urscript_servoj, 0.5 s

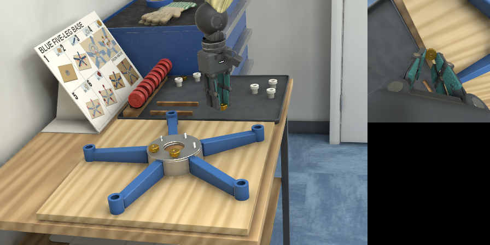R joints 138 19 4 116 -40 -28 74, 653 -305 86, -1 -1 -100, 74 68 -1, 24. Torso joints 621. Base. Camera 481 1058 657, 18 -89 -42, -98 -15 -10
servoj([2.4136, 0.3313, 0.0683, 2.0223, -0.6967, -0.4815, 1.2957])
rq_move(200)
set_torso([0.621])
set_base([0.000, 0.000, 0.0000])

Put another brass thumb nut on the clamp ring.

servoj([2.3727, 0.4892, 0.2962, 2.0256, -1.0273, -0.6707, 0.4991])
rq_move(254)
set_torso([0.622])
set_base([0.000, 0.000, -0.0002])
